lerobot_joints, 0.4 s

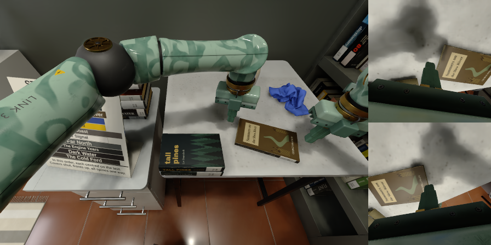R joints 91 65 -74 108 121 -109 89, 520 -323 808, 2 8 -100, -19 -98 -8, 0. L joints 109 -7 -97 61 126 -97 85, 567 -94 806, -2 -8 -100, -19 -98 8, 0. Torso joints 163. Base. Head 9 52. Camera 226 11 1186, 61 9 -78, 15 -99 0
{"right_j1.pos": 91.4, "right_j2.pos": 64.6, "right_j3.pos": -73.8, "right_j4.pos": 108.2, "right_j5.pos": 121.4, "right_j6.pos": -108.9, "right_j7.pos": 88.5, "right_grip.pos": 0, "left_j1.pos": 108.7, "left_j2.pos": -6.7, "left_j3.pos": -97.0, "left_j4.pos": 61.2, "left_j5.pos": 126.4, "left_j6.pos": -96.6, "left_j7.pos": 85.3, "left_grip.pos": 0, "t1.pos": 162.8, "forward.pos": 0.0, "left.pos": 0.0, "turn_left.pos": 0.0, "pan.pos": 8.6, "tilt.pos": 51.6}

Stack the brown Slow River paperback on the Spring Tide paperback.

{"right_j1.pos": 89.0, "right_j2.pos": 66.3, "right_j3.pos": -73.6, "right_j4.pos": 108.6, "right_j5.pos": 119.3, "right_j6.pos": -106.3, "right_j7.pos": 85.9, "right_grip.pos": 0, "left_j1.pos": 107.4, "left_j2.pos": -9.0, "left_j3.pos": -97.5, "left_j4.pos": 59.8, "left_j5.pos": 124.7, "left_j6.pos": -95.3, "left_j7.pos": 85.8, "left_grip.pos": 0, "t1.pos": 162.9, "forward.pos": 0.0, "left.pos": 0.0, "turn_left.pos": 0.0, "pan.pos": 8.6, "tilt.pos": 51.6}
